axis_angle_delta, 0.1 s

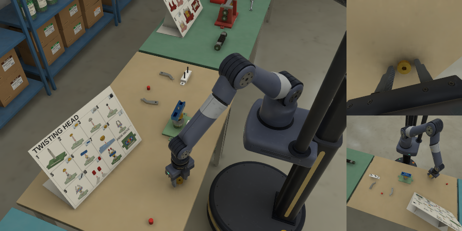R 370 407 16, -1 0 -100, -54 -84 1, 48. Base. Camera 152 1077 1152, 24 -64 -73, -94 -35 0

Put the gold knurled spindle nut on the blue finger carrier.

position: 0.0 0.1 -0.1; gripper: 0.8
base: 0.0 0.0 0.0
